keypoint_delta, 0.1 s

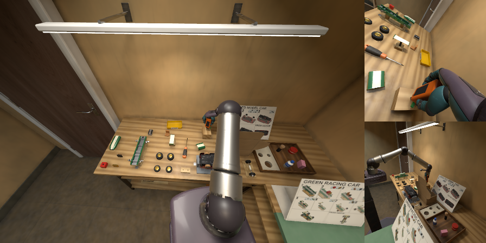R 217 756 681, 3 100 0, -92 3 40, 36, tips 17 21 124, 20 72 125, 3 72 125, -13 70 121, -28 67 109. Base. Camera 927, 0 74 68, 100 0 0

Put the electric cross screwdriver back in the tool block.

R500502499486501507513501496t501534488i500479494m500491497r501496499l500500500 B500500500
